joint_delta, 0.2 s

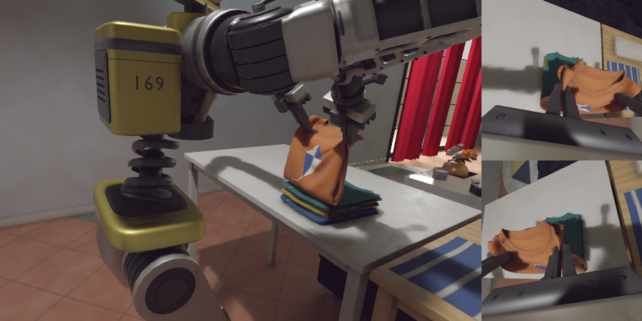R joints 113 39 -114 130 -121 57 -80, 432 -65 994, 55 27 -79, 14 -96 -23, 5. L joints 92 45 -92 131 -123 74 88, 431 91 994, 56 -21 -80, -11 -98 18, 6. Torso joints 405. Base. Camera -197 -565 1130, 51 81 -28, 86 -51 6

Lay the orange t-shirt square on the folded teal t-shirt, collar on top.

R486498494491483494500495 L489500494492485492497501 B500500500
